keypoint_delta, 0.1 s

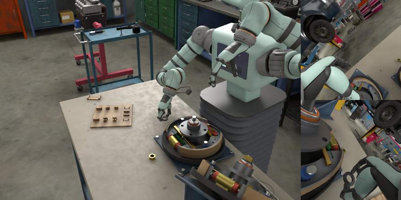R 43 727 1041, -1 100 0, -64 -1 -77, 16, tips 14 19 91, 14 58 92, 5 38 53. L 214 380 756, 0 100 -1, 84 0 54, 81, tips 13 10 103, 18 -89 104, 3 -90 105. Base. Camera 814, -2 51 86, 100 3 0

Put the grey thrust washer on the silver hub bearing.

R532466473490499489511499512t500505498i501492497m500500500 L500500500 B500500500
